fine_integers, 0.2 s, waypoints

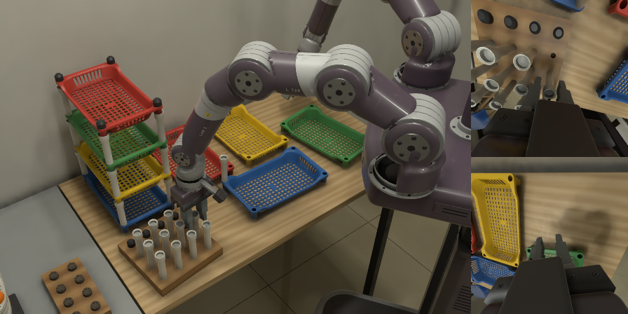R 450 -424 92, 28 16 -95, -29 -92 -25, 25. L 514 200 93, 1 0 -100, -46 -89 0, 34. Base. Camera 92 994 1037, 28 -71 -64, -94 -35 -2
44951,-42448,9173,-28650,4836,-3758,2541,51413,20049,9301,30514,-7355,93,3382,0,0,0

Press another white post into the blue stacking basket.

44939,-42424,9183,-28650,4835,-3753,2541,51413,20049,9501,30463,-7484,47,0,-14,58,4
